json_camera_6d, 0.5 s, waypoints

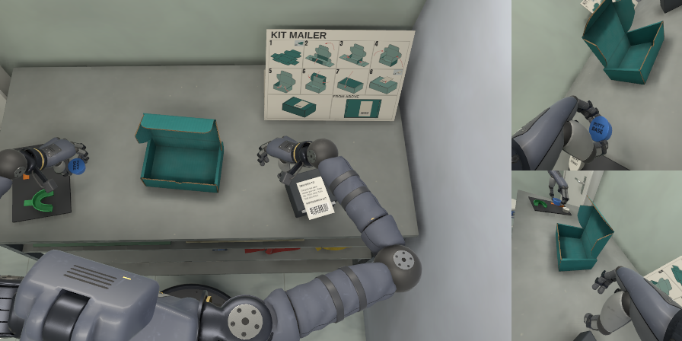R 47 -7 1264, -14 47 87, -71 -66 25, 45, tips 15 17 125, 24 77 125, 7 77 125, -10 40 66, -21 39 59. L -514 -13 1297, -1 36 93, -61 74 -29, 36, tips 15 -22 124, 24 -74 125, 6 -72 125, -10 -41 57, -22 -41 51. Base. Camera 1314, 1 -36 -93
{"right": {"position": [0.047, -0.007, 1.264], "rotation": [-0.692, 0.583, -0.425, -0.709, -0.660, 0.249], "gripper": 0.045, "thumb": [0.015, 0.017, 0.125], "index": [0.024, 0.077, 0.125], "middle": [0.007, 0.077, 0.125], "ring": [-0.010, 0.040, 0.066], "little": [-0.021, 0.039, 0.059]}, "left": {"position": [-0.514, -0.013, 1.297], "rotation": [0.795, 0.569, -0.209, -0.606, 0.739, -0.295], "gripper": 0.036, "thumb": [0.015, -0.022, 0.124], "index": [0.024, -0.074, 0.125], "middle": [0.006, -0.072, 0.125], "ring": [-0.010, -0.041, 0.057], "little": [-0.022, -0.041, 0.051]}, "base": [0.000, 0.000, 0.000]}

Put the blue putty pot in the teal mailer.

{"right": {"position": [0.046, -0.006, 1.264], "rotation": [-0.687, 0.586, -0.429, -0.714, -0.655, 0.248], "gripper": 0.044, "thumb": [0.015, 0.017, 0.125], "index": [0.024, 0.077, 0.125], "middle": [0.007, 0.077, 0.126], "ring": [-0.010, 0.040, 0.066], "little": [-0.021, 0.039, 0.060]}, "left": {"position": [-0.414, 0.002, 1.286], "rotation": [0.768, 0.601, -0.223, -0.641, 0.714, -0.284], "gripper": 0.022, "thumb": [0.016, -0.032, 0.122], "index": [0.023, -0.068, 0.124], "middle": [0.006, -0.070, 0.123], "ring": [-0.010, -0.044, 0.056], "little": [-0.021, -0.042, 0.051]}, "base": [0.000, 0.000, 0.001]}
